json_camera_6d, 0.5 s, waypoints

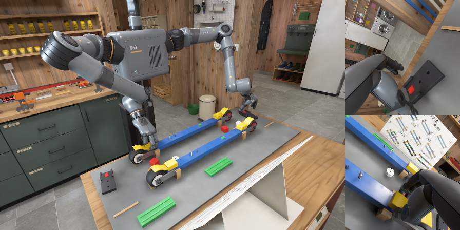R -100 137 855, 7 91 42, 57 31 -76, 27, tips 16 22 123, 25 66 124, 6 65 124, -14 43 56. L 473 -44 1168, -10 68 72, -90 24 -36, 94, tips 17 9 123, 29 -102 125, 6 -102 125, -13 -40 67. Base. Camera 576, -6 -89 -45
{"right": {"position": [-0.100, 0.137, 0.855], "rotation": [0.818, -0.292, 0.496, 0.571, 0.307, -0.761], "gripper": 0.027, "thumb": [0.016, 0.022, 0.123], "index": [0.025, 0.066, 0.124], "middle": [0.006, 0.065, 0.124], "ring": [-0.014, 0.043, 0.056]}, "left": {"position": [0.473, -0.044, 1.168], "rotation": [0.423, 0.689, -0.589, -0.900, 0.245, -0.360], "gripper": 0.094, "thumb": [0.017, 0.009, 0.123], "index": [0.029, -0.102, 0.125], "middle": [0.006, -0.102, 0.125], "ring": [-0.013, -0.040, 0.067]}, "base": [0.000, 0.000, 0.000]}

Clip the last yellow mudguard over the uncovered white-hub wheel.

{"right": {"position": [-0.101, 0.137, 0.854], "rotation": [0.818, -0.292, 0.496, 0.572, 0.310, -0.760], "gripper": 0.014, "thumb": [0.017, 0.027, 0.122], "index": [0.025, 0.064, 0.124], "middle": [0.006, 0.063, 0.123], "ring": [-0.013, 0.042, 0.056]}, "left": {"position": [0.473, -0.035, 1.171], "rotation": [0.416, 0.683, -0.601, -0.905, 0.244, -0.349], "gripper": 0.076, "thumb": [0.017, -0.004, 0.124], "index": [0.028, -0.093, 0.125], "middle": [0.006, -0.092, 0.125], "ring": [-0.013, -0.040, 0.067]}, "base": [0.000, 0.000, -0.001]}
